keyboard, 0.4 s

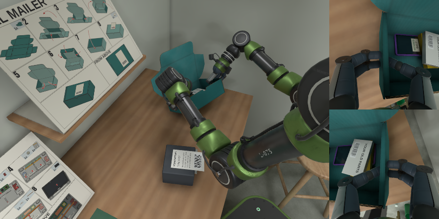R 225 658 846, -23 97 7, 74 13 66, 6, tips 0 -10 129, 12 13 131, -12 13 131. L 57 659 705, -3 97 25, 78 -14 61, 6, tips 0 10 128, 12 -13 130, -12 -13 130. Camera 740, -1 70 71, 100 1 0

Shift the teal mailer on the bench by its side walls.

R> d4 f5 s4 i3 j3 x6 L> d3 f5 s5 i3 j3 x6
